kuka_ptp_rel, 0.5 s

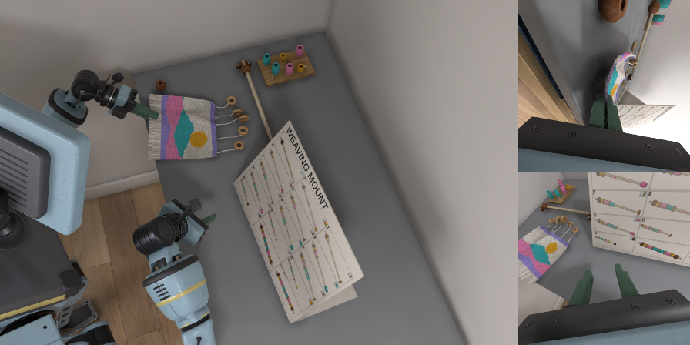R joints 109 37 -67 127 -133 88 63, 541 -91 132, 68 23 -70, 32 -95 0, 40. L joints 47 24 12 112 -114 78 58, 571 290 30, 65 -61 -46, 36 -28 89, 3. Torso joints 306. Base. Camera 359 -580 1440, 25 36 -90, 86 -51 3

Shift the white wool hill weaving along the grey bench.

L: PTP_REL {A1 -0.09, A2 -0.03, A3 -0.02, A4 0.13, A5 -0.23, A6 -0.21, A7 -0.13}
L: GRIP(0.3)
